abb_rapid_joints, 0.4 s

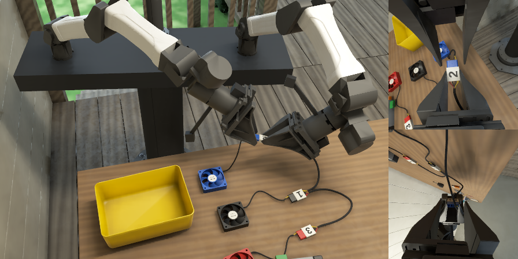R joints 48 64 39 16 69 -26, 495 249 101, 27 84 -46, -96 19 -22, 43. L joints -17 55 57 83 43 49, 500 282 102, 4 -75 -66, -95 17 -26, 23. Camera 1116 80 808, -68 3 -74, 4 100 0
T_ROB_R: MoveAbsJ [48.1,64.3,39.3,16.1,69.1,-26.0], vmax, fine, tool0;
T_ROB_R: g_MoveTo 43.0;
T_ROB_L: MoveAbsJ [-17.1,55.1,56.8,83.1,43.3,49.5], vmax, fine, tool0;
T_ROB_L: g_MoveTo 22.8;

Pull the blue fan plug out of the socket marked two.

T_ROB_R: MoveAbsJ [48.2,64.4,39.3,16.5,69.2,-26.0], vmax, fine, tool0;
T_ROB_R: g_MoveTo 21.0;
T_ROB_L: MoveAbsJ [-17.1,55.1,56.8,83.1,43.3,49.4], vmax, fine, tool0;
T_ROB_L: g_MoveTo 12.8;
